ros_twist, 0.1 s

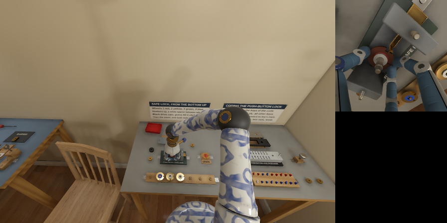R 497 144 32, 1 -1 -100, -99 -11 0, 30, tips 0 -49 147, 8 6 145, -8 6 145. Base. Camera 25 154 805, 77 3 -64, 4 -100 0

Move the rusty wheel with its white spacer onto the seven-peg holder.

twist: {linear: {x: 0.002, y: 0.001, z: 0.095}, angular: {x: 0.00, y: 0.00, z: 0.00}}
gripper: {position: 0.015}
thumb: {thumb_x: 0.000, thumb_y: 0.000, thumb_z: 0.000}
index: {index_x: 0.000, index_y: 0.000, index_z: 0.000}
middle: {middle_x: 0.000, middle_y: 0.000, middle_z: 0.000}
cmd_vel: {linear: {x: 0.000, y: 0.000}, angular: {z: 0.00}}
